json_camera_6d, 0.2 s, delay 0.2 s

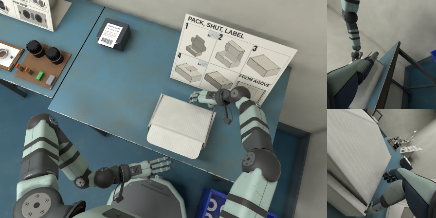R 161 -14 964, -6 32 95, -92 -38 7, 81, tips 13 -10 103, 18 89 104, 3 89 105, -11 90 102. L -37 242 907, 47 15 87, -85 36 40, 25, tips 46 -87 63, 23 -121 81, 4 -129 85, -15 -122 82. Base. Camera 1777, -1 -30 -95
{"right": {"position": [0.161, -0.014, 0.964], "rotation": [-0.378, 0.871, -0.315, -0.924, -0.375, 0.071], "gripper": 0.081, "thumb": [0.013, -0.010, 0.103], "index": [0.018, 0.089, 0.104], "middle": [0.003, 0.089, 0.105], "ring": [-0.011, 0.090, 0.102]}, "left": {"position": [-0.037, 0.242, 0.907], "rotation": [0.252, 0.921, -0.296, -0.845, 0.358, 0.397], "gripper": 0.025, "thumb": [0.046, -0.087, 0.063], "index": [0.023, -0.121, 0.081], "middle": [0.004, -0.129, 0.085], "ring": [-0.015, -0.122, 0.082]}, "base": [0.000, 0.000, 0.000]}

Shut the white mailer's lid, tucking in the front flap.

{"right": {"position": [0.157, -0.010, 0.962], "rotation": [-0.386, 0.867, -0.315, -0.921, -0.383, 0.074], "gripper": 0.081, "thumb": [0.014, -0.010, 0.103], "index": [0.018, 0.089, 0.104], "middle": [0.003, 0.090, 0.105], "ring": [-0.011, 0.090, 0.102]}, "left": {"position": [-0.035, 0.234, 0.902], "rotation": [0.114, 0.953, -0.280, -0.910, 0.213, 0.355], "gripper": 0.024, "thumb": [0.046, -0.088, 0.063], "index": [0.023, -0.121, 0.081], "middle": [0.004, -0.129, 0.085], "ring": [-0.015, -0.122, 0.081]}, "base": [0.000, 0.000, 0.000]}
